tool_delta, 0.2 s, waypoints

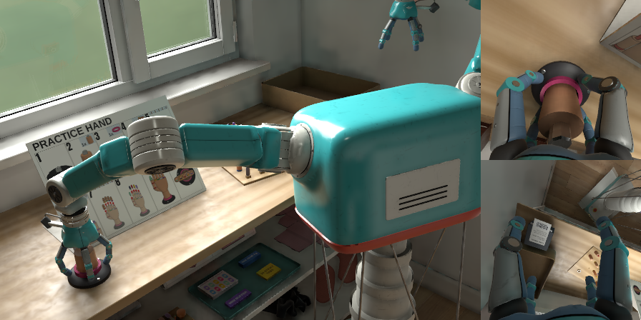R 467 469 1642, 0 100 0, -94 0 -35, 126, tips 0 -73 123, 72 0 123, 0 72 123, -72 0 123. L -408 770 1001, 0 100 0, -41 0 91, 70, tips 0 42 123, 43 0 123, 0 -42 123, -42 0 123. Base. Camera 797, -3 46 89, 100 7 0

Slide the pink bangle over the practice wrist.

R500500500 L500500500500500500502t500501500m500499500r499500500 B500500500
